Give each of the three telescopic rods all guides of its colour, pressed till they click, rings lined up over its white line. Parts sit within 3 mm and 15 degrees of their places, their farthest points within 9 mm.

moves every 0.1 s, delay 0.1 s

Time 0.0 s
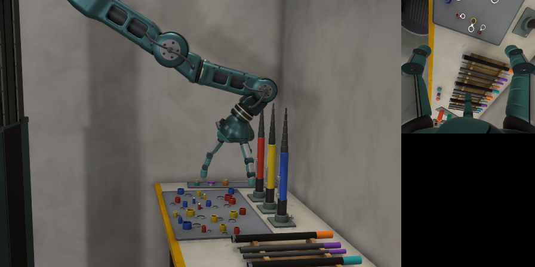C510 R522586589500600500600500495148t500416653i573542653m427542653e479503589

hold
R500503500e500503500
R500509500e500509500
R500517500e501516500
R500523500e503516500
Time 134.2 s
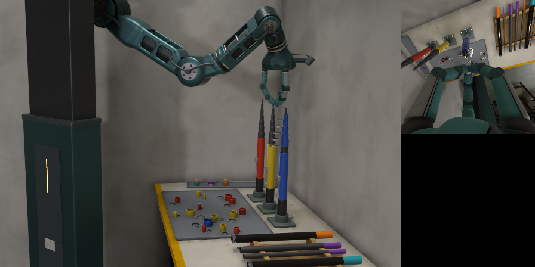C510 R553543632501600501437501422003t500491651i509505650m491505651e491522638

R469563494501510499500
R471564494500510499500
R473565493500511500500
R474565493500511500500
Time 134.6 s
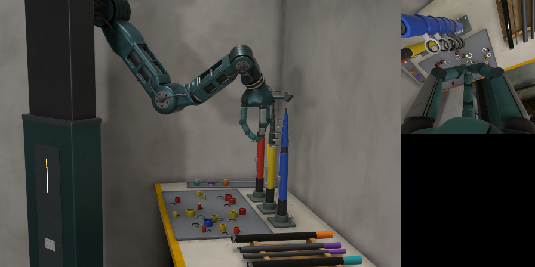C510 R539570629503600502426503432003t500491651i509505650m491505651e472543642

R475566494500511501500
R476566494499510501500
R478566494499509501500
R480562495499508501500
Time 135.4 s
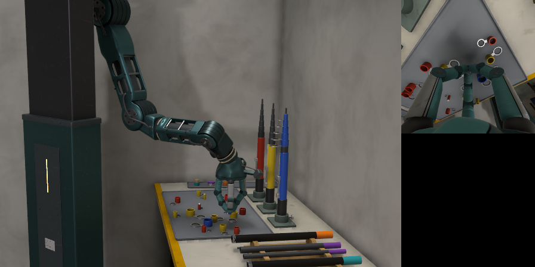C510 R521624624500600501411500454003t500491651i509505650m491505651e450555650

R500511500t500516490i479488485m522488484
R500506500t500506497i492496496m508495496
R500503500t500499500i501500500m499500500
Rt500499500
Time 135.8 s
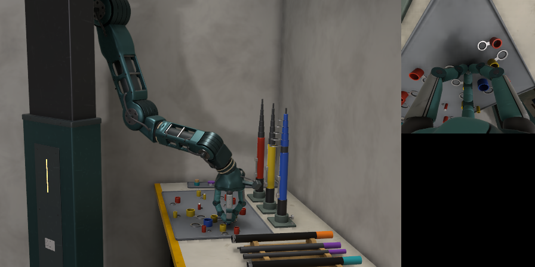C510 R521630624500600500411500454004t500490651i509505651m491505651e451555649

Rt500499499i501501499m499501499
Rt500498499i501501499m499501499
Rt500498500i502501500m498501500
Rt500498500i502501500m498501500
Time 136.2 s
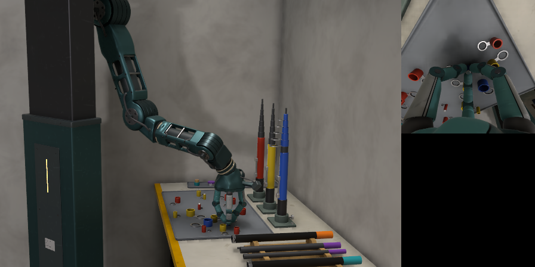C510 R521630624500600500411500454009t500488651i511506651m489507651e451555649

hold
R500499501t500495501i503502501m496502501
R500493501t500495501i504502501m496502501
R501484500t500495501i504502501m496502501
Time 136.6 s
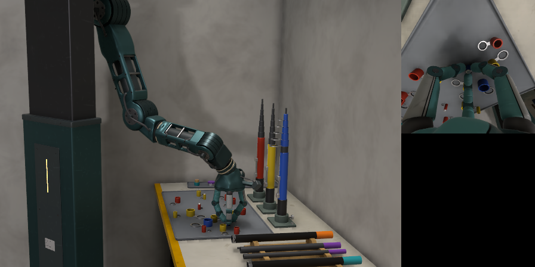C510 R521630624500600500411500454015t500484651i514508651m486508652e451555649

R503467501499499499500i503502501
R507452503499497498500
R513441506499493497500
R517434508498490496500
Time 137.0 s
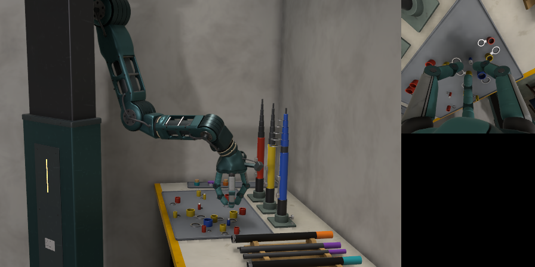C510 R523613625503600499413502451023t500480652i517510652m483510652e449556651

R520431509497489496500
R521432510497489496500
R523432510498489496500
R524433510498489496500
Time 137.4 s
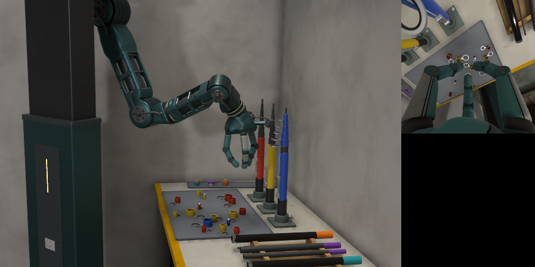C510 R532584629510599495422505438023t500480652i517510652m483510652e456553649

R526433509499489497500
R527435508500490499500
R530436507501490502500
R533440506502491504500
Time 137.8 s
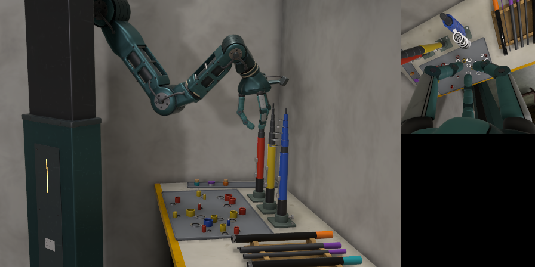C510 R543555633514599496433506426023t500480652i517510652m483510652e473542644

R536453503502493506500
R537469499502494508500
R531490498501496507500
R522508498500498505500
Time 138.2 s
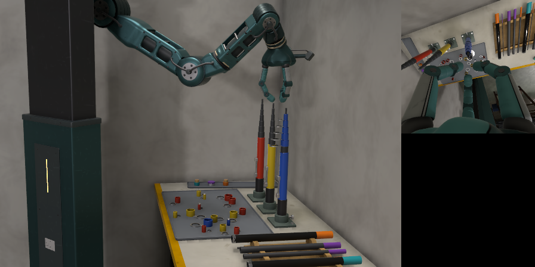C510 R558537634504600500441502419023t500480652i517510652m483510652e493519639

R510520498500499503500
R503522499
R499522500
R499519500
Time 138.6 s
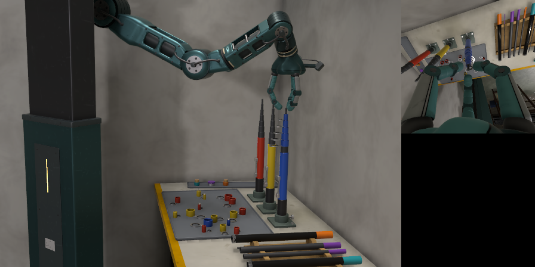C510 R562545633499600500442499418023t500480652i517510652m483510652e496514639

R500514500
R500508500t500502500i498499500m502499500
R500504500t500504500i496498500m504498500
hold
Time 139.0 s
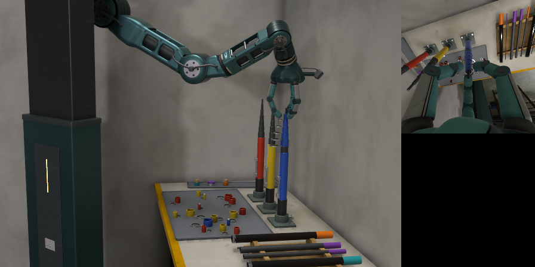C510 R562550633500600500442500418021t500481652i517510652m483510652e495517640

Rt500504500i496498500m504498500
Rt500501500i499499499m502499499
Rt500504498i495497497m506497497
Rt500499500i499500500m501500500
Rt500503499i496498499m504498498
Rt500505498i493496497m508496496
Rt500507497i490494495m510494495
hold
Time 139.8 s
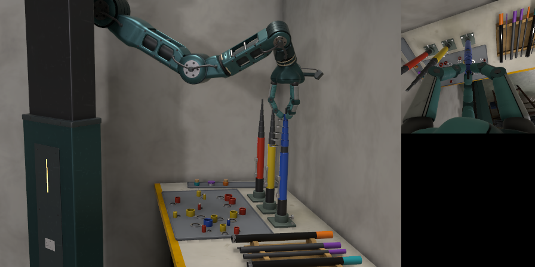C510 R562550633500600500442500419008t500487651i511506651m489506651e495517640

hold
Rt500512494i484491490m516491490
Rt500520489i475486481m525485481
R500498500t500521487i473484478m527484478
R500496500
R500494500
R500491500
R500487500
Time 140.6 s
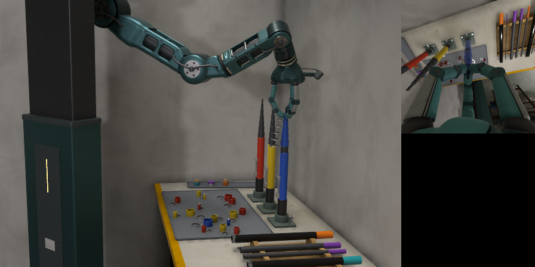C510 R562550633499600500442499418006t500489651i510506651m490506651e495517640

R500483501
R499480501
R499481501
R499478501i478488482m524486480
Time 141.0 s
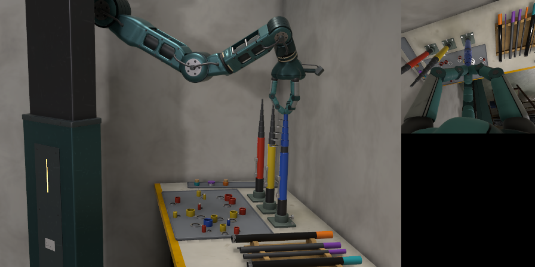C510 R563546633499600500442499419000t500493649i506503649m493504650e496516639

R499478501t500515490i481489485
R499488501t500514491i480488484m522487482
Rt500515491
Rt500496505i504502505m498501504
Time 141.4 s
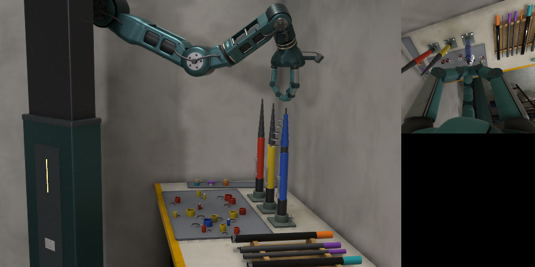C510 R562538633500600500442500418000t500494648i504502647m495503649e497512639

hold
Rt500499503i501501504m501500502
Rt500504500i498499501m504498500
Rt500505500i496498500
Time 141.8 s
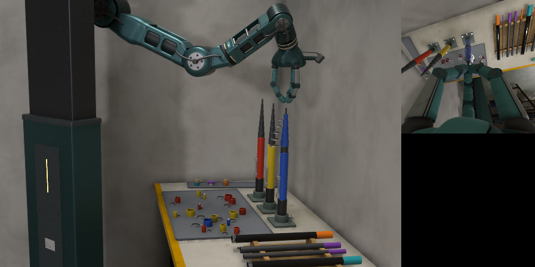C510 R562538633500600500442500418002t500490653i508505652m492505653e498512639

R500500500t500510495i488493493m512493493
Rt500507497i492495495m509495495
R500500500t500505498i494497497m507496497
Rt500501499i498499498m503498498
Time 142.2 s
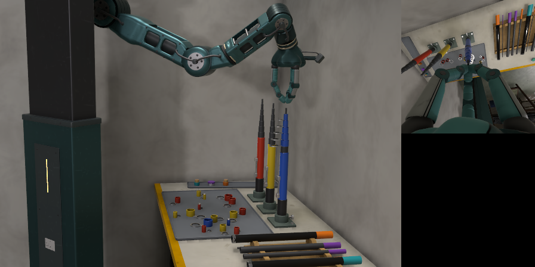C510 R562538633500600500442500418000t500493653i507504653m494504653e497512639

Rt500494499i505503499m495503499
Rt500488499i510506499m490506499
Ri510506500m490506500
hold
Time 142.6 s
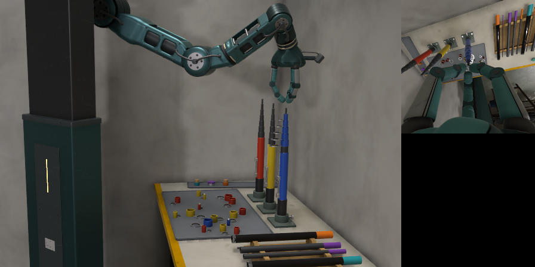C510 R562538633500600500442500418012t500485652i512507652m488507652e498512639

Rt500497500m496502500
hold
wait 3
R500501500
R500503500
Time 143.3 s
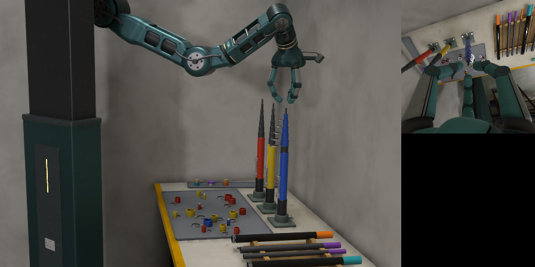C510 R562538633500600500442500418024t500480652i518510653m483510652e498512639

R500506500
R500508500
R499510500
R499511500
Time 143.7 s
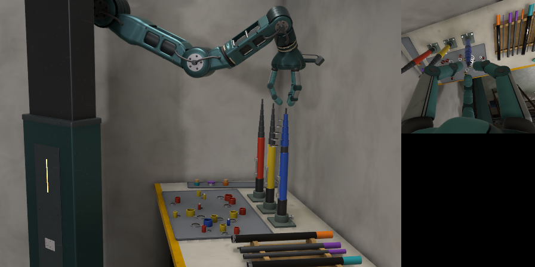C510 R562540633500600500442500419024t500480652i518510653m483510652e497513639

R500512500
R500511500
R500511500
R500512500
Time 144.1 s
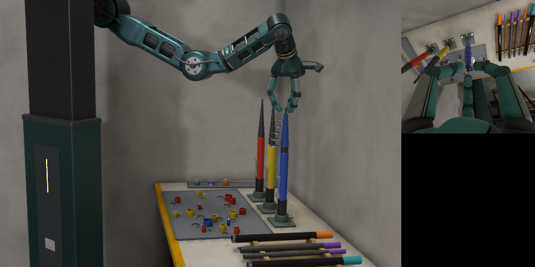C510 R562545633500600500442500419024t500480652i518510653m483510652e496515639

R500511500
R500509500
R500507500
R500505500
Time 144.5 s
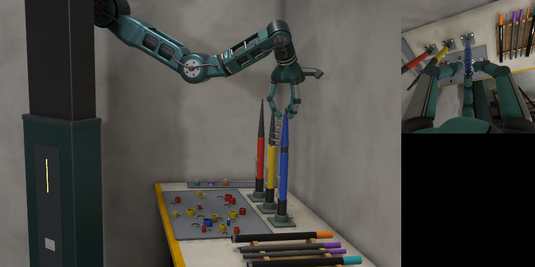C510 R562550633500600500442500419024t500480652i518510653m483510652e495517640

hold
hold
Rt500502500i498499500m500500501
Rt500505500i495497500m503498501
hold
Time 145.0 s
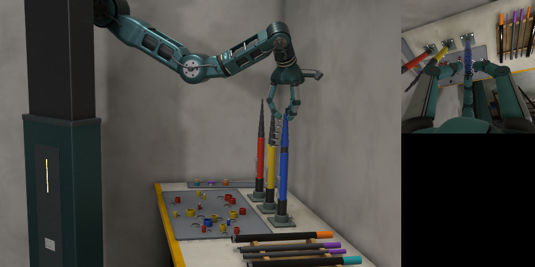C510 R562551633500600500442500418023t500480652i517510653m483510652e495517640

Rt500505500i495497500
R501503500t500505500i495497500m504498500
Rt500505500i495497500m505497500
Rt500499500i499499500
